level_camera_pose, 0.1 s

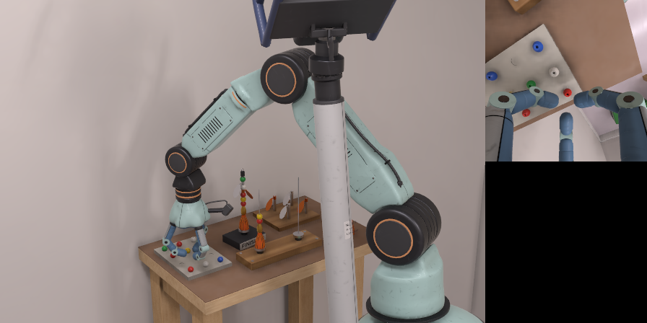R -142 886 1665, 1 100 0, -43 0 -90, 23, tips 0 -19 132, 17 10 133, -17 10 132. Base. Camera 937, -1 36 93, 100 2 0
R465722666501600500457500410023t500500500i500500500m500500500 B500500500

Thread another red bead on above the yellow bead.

R463726666500600500457500410023
